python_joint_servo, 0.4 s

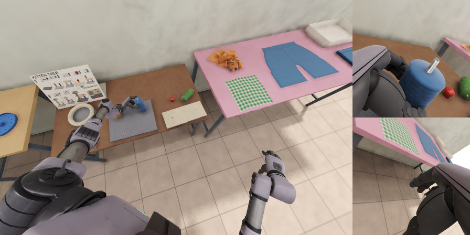R joints -8 20 112 5 -58 5, 469 -390 918, 16 -19 -97, 99 4 15, 96, tips 15 -12 123, 26 105 124, 5 106 125, -16 106 122, -40 102 103. L joints 13 40 39 128 -45 -34, 494 508 815, 48 -73 -48, -84 -55 0, 49, tips 15 -15 124, 23 -78 125, 5 -79 125, -12 -43 56, -28 -40 51. Torso joints 540. Base. Head 28 67. Camera 212 27 1629, 35 19 -92, 47 -88 0
right.servo_j([-0.138, 0.350, 1.952, 0.089, -1.012, 0.088])
right.gripper.move(0.096)
right.move_thumb(0.015, -0.012, 0.123)
right.move_index(0.026, 0.105, 0.124)
right.move_middle(0.005, 0.106, 0.125)
right.move_ring(-0.016, 0.106, 0.122)
right.move_little(-0.040, 0.102, 0.103)
left.servo_j([0.220, 0.693, 0.675, 2.233, -0.790, -0.594])
left.gripper.move(0.049)
left.move_thumb(0.015, -0.015, 0.124)
left.move_index(0.023, -0.078, 0.125)
left.move_middle(0.005, -0.079, 0.125)
left.move_ring(-0.012, -0.043, 0.056)
left.move_little(-0.028, -0.040, 0.051)
torso.move(0.540)
base.move(0.000, 0.000, 0.000)
head.move(0.490, 1.163)

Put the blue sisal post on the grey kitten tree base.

right.servo_j([-0.137, 0.348, 1.951, 0.088, -1.012, 0.087])
left.servo_j([0.208, 0.698, 0.703, 2.226, -0.779, -0.571])
left.gripper.move(0.035)
left.move_thumb(0.016, -0.025, 0.122)
left.move_index(0.023, -0.073, 0.125)
left.move_middle(0.005, -0.073, 0.124)
left.move_little(-0.028, -0.041, 0.051)
